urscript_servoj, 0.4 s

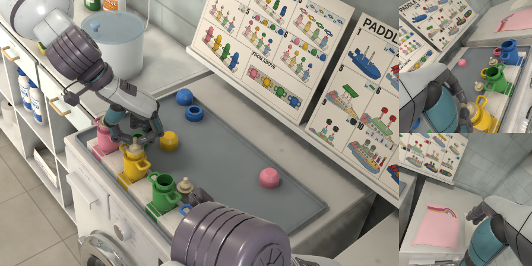R joints 105 65 -71 103 -113 73 -142, 770 -378 303, 1 0 -100, 100 0 1, 119, tips 21 -14 152, 30 130 154, 6 130 154. L joints 122 58 -116 123 -133 55 -108, 661 194 124, 1 0 -100, -98 18 -1, 2, tips 24 -40 133, 27 -70 135, 9 -56 78. Torso joints 490. Camera 531 -653 912, 23 71 -66, 96 -26 6
servoj([1.8256, 1.1369, -1.2472, 1.7945, -1.9672, 1.2658, -2.4755]) # right
rq_move(0) # right
set_thumb([0.021, -0.014, 0.152]) # right
set_index([0.030, 0.130, 0.154]) # right
set_middle([0.006, 0.130, 0.154]) # right
servoj([2.1258, 1.0096, -2.0250, 2.1455, -2.3136, 0.9563, -1.8891]) # left
rq_move(251) # left
set_thumb([0.024, -0.040, 0.133]) # left
set_index([0.027, -0.070, 0.135]) # left
set_middle([0.009, -0.056, 0.078]) # left
set_torso([0.490])

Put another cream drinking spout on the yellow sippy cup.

servoj([1.8252, 1.1373, -1.2472, 1.7939, -1.9668, 1.2650, -2.4762]) # right
set_middle([0.006, 0.130, 0.155]) # right
servoj([2.1599, 0.9958, -2.0006, 2.1336, -2.2477, 0.9763, -1.9216]) # left
rq_move(226) # left
set_thumb([0.023, -0.032, 0.134]) # left
set_index([0.026, -0.081, 0.135]) # left
set_middle([0.009, -0.054, 0.084]) # left
